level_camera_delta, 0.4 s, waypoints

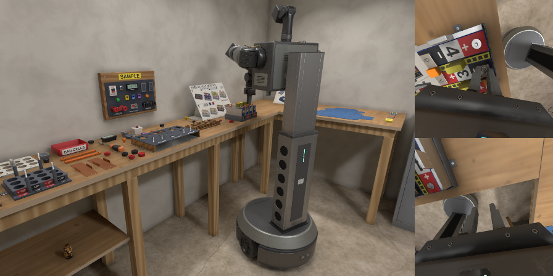R 516 288 2124, 0 100 0, 64 0 77, 27. L 336 346 2021, 0 100 0, 35 0 -94, 14. Base. Camera 1321, 0 30 95, 100 0 0

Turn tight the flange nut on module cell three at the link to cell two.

L500493500500412500500 B500500500
